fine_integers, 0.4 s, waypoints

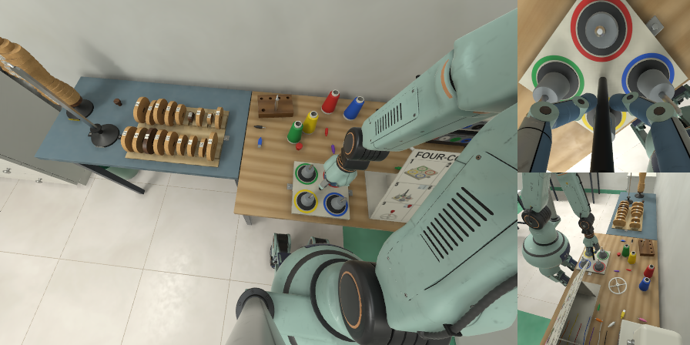R 270 4 107, 0 0 -100, -97 -24 0, 17, tips 0 -17 147, 14 8 146, -15 8 146. Base. Camera 29 216 740, 36 4 -93, 11 -99 0
26956,407,10712,24701,-19351,18,1703,0,-1701,14732,1365,777,14645,-1453,847,14643,0,0,0

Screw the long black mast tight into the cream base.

26991,409,10714,25877,-17749,24,1984,0,-1854,14634,1438,842,14650,-1529,886,14647,6,-10,0
